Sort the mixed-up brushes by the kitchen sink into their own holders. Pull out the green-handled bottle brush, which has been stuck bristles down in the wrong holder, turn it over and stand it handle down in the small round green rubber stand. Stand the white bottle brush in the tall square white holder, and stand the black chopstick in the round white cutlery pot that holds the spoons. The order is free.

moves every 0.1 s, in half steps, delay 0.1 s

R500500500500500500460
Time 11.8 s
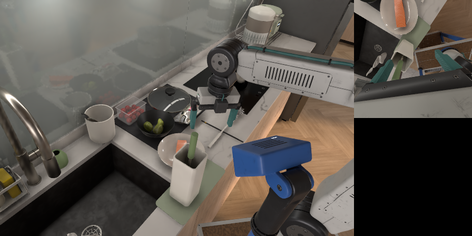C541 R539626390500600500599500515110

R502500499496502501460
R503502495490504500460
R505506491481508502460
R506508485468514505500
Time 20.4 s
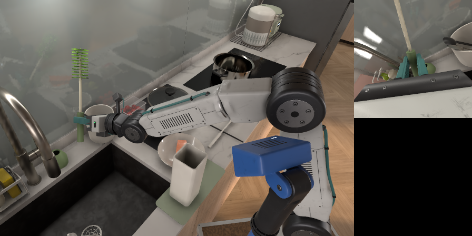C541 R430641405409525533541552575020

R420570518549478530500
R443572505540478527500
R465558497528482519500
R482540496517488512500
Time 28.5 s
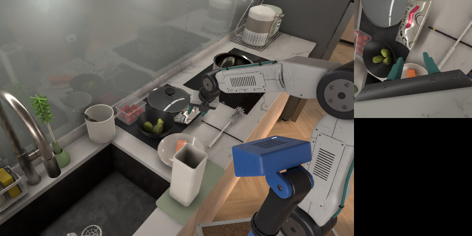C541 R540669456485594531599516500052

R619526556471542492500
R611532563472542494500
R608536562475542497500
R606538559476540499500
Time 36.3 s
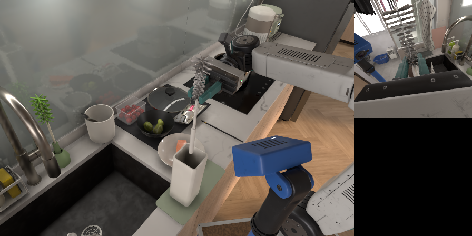C541 R520586369435518426425500566024

R499588498
R499596498
R499598498
R500600500
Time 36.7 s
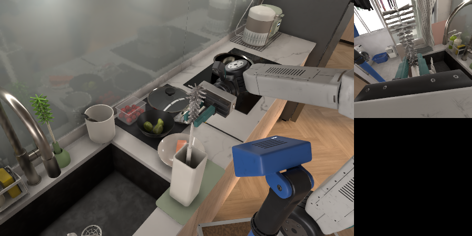C541 R519606368435517426425500566024

R500598500
R500592500
R500580497
R500566497
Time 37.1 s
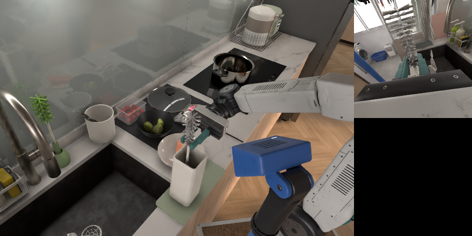C541 R519627368435517426424500566024

R502554499
R502540499
R500528500
R500518500
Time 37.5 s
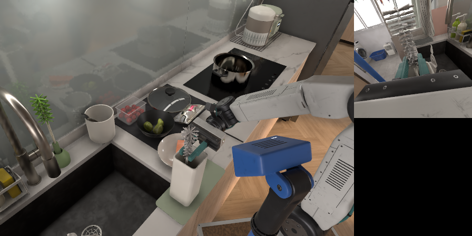C541 R519638368435518426425500566024

R500508500
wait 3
R500498500500500500518
hold
R500500500
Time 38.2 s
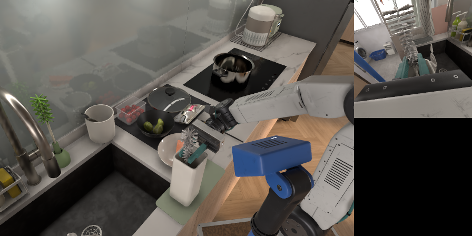C541 R519640368435518426425500566024

hold
hold
hold
hold
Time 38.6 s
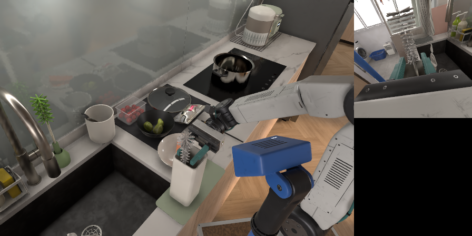C541 R519640368435518426425500566042

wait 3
R505498503
R512494511
R520488525
R533478538
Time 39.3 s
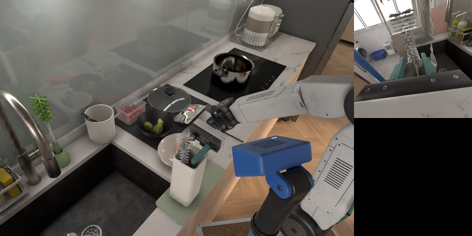C541 R520640369435518426425500566042

R537474550500502497500
R536476558500508490500
R536482574497514480500
R539490591494522469500
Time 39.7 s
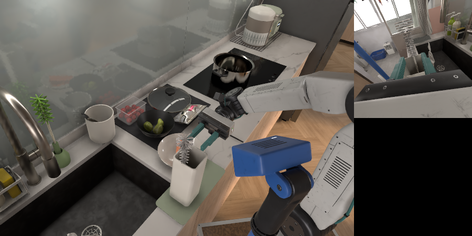C541 R528635380434520428427503568042

R538510600492528458500
R533534596492528448500
R528554593491526441500
R525568590493526437500
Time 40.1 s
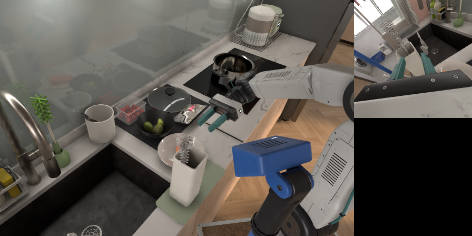C541 R537637401430538439445527579042

R524576591499526437500
R523580594503526436500
R526582597506528437500
R525582603511532440500
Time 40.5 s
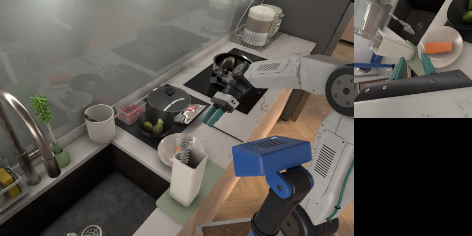C541 R543652421445567450481548586042

R526578607515534445500
R527574611519534447500
R527572614523534449500
R524568614527536453500
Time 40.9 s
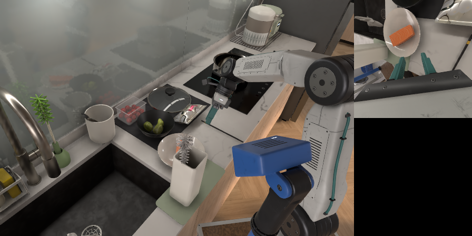C541 R549670445469590469522539589042

R519562605529534462500
R514556586526530469500
R508546562521524475500
R503530539516514485500
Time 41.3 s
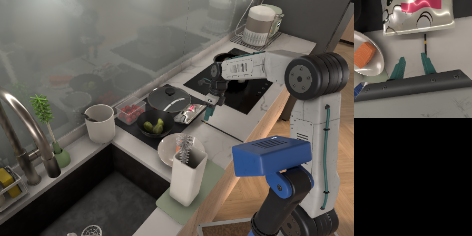C541 R554683468492599492553511584042

R499516521511508491500
R499506508
hold
hold
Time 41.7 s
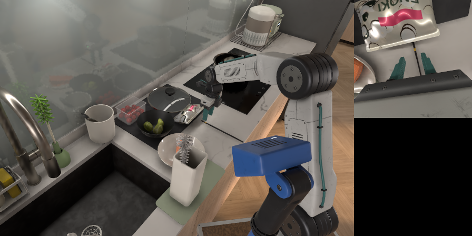C541 R555688473500600500559500580042

hold
R500510503500500500488
R501524507
R500542510500498500500
R500552510
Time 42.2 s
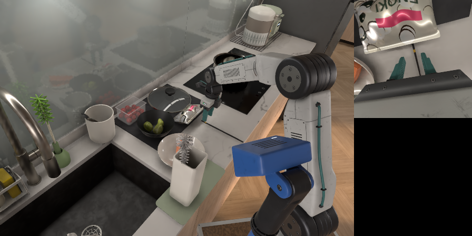C541 R555689474500600500559500580042

R501546507
R500530503
R500512500
hold
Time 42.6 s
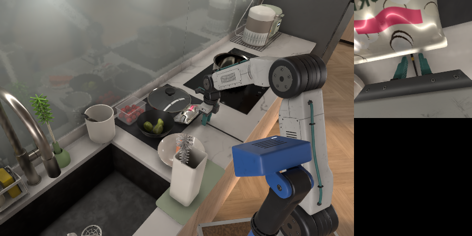C541 R555699476500600500559500581030

hold
R500504500500500500470
hold
hold
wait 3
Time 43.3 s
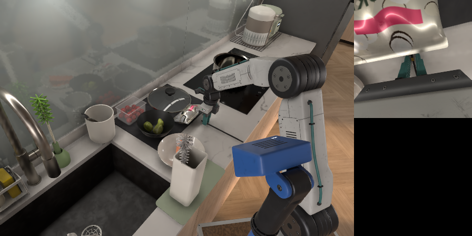C541 R555700476500600500559500581006

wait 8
R499498498
R499486498
R501468494
R499452486502500499500
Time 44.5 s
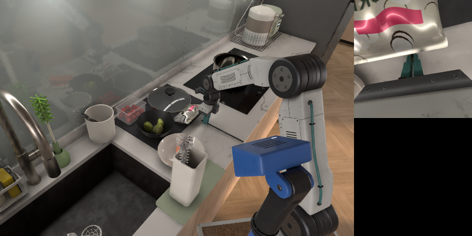C541 R555698476500600500559500581005

R495438468508498497500
R496430447512498496500
R497422428516498498500
R495422420519498498500
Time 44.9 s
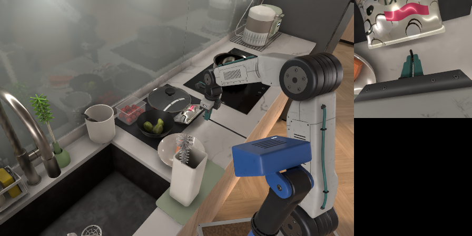C541 R554685468502600506558494581005

R478422428527498504500
R451422452534498514500
R423422477537496521500
R401424497536494530500
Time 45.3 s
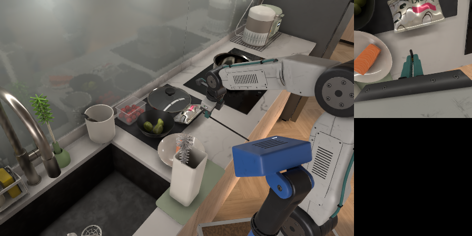C541 R548668454497596526558480579005

R388424507535492534500
R385424509531492536500
R384422508528490539500
R384420505524488540500
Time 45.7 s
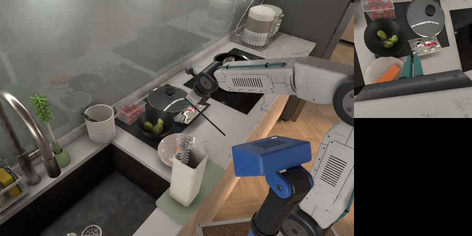C541 R525651454474583550560473576005

R386420498522488541500
R388418494522488541500
R388418487519486541500
R388418481518484542500
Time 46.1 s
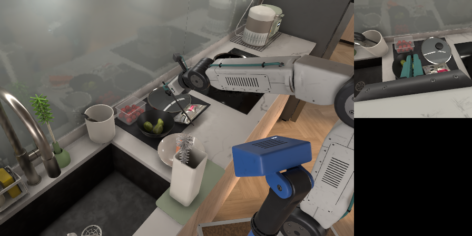C541 R503635454450564559560477576005

R390418477516482543500
R387422470516478546500
R383438465514474547500
R380456465513468548500
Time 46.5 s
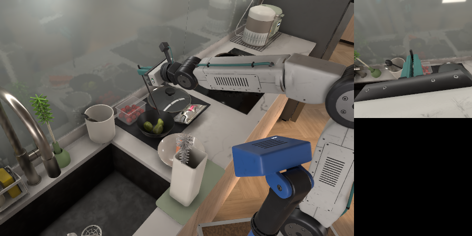C541 R478616449427536558557485581005

R391478469510466545500
R410496470508466539500
R435508473505472529500
R461510483502482519500
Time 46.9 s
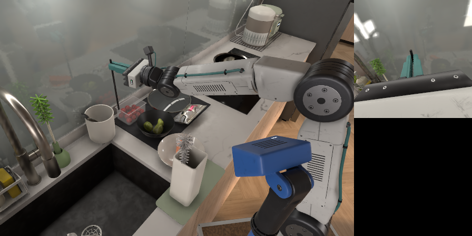C541 R451608440407500537537496593005

R480506491500490510500
hold
hold
hold
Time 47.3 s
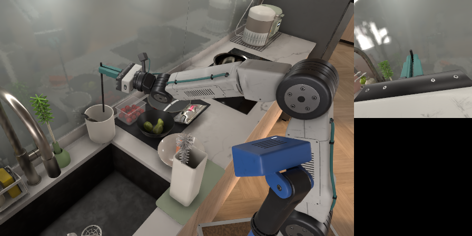C541 R445609438404491528528498596005

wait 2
R500510500
R500524500
R498544501
R498564501
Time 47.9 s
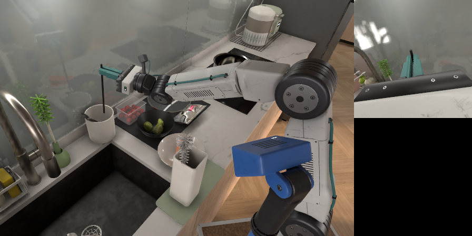C541 R445612438405491528529498596005

R500582500
R500590500
R500590500
R500582500
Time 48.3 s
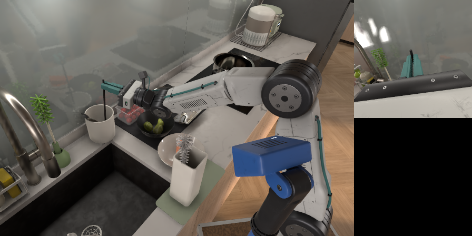C541 R445629438405491528529498596005

R502566499
R502550499
R502534499
R500526500
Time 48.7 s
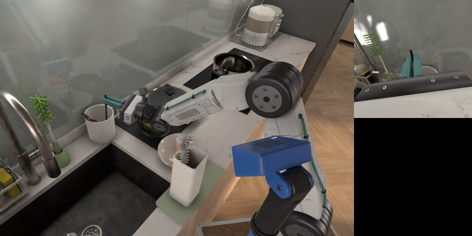C541 R445643438405491528529498596005

R500512500
hold
hold
R500502500500500500539
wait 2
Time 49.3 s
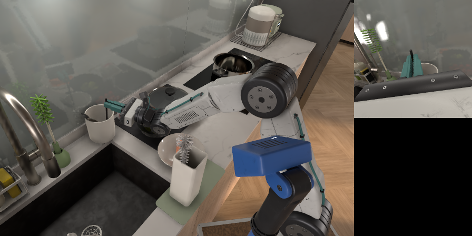C541 R446647438405491528529498596005

hold
hold
hold
hold
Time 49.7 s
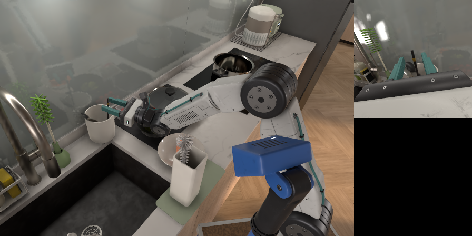C541 R445648438405491528529498596044

hold
hold
hold
R503500500
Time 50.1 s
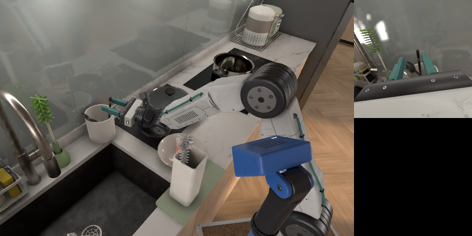C541 R445648438405491528529498596044

R509498498
R519496495
R534484491
R548472487
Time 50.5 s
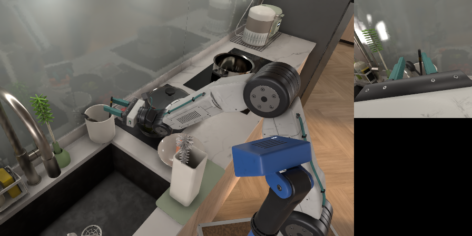C541 R449647437405491528529498596044

R558456482
R560450483
R557452485
R549462484
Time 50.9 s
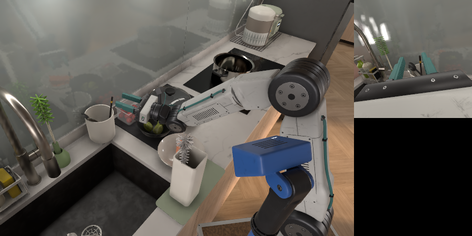C541 R461637433405491528529498596044

R534474488
R521484494
hold
R503498498
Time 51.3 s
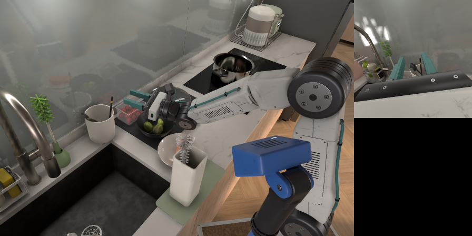C541 R468632431405491528529498596044

hold
hold
hold
hold
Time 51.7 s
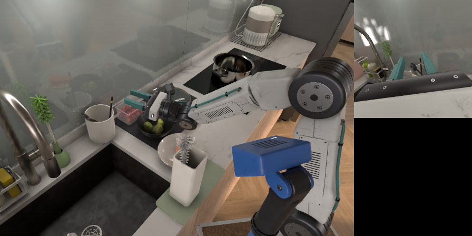C541 R468632431405491528529498596044

hold
hold
hold
hold
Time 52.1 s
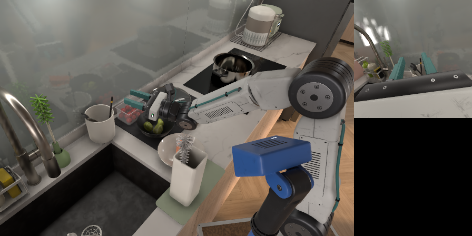C541 R468632431405491528529498596044

hold
hold
hold
hold
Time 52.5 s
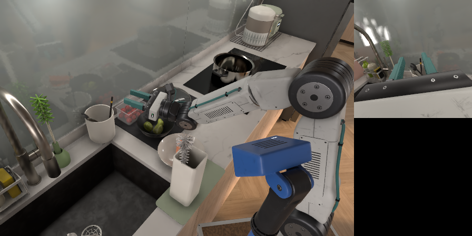C541 R468632431405491528529498596044

done
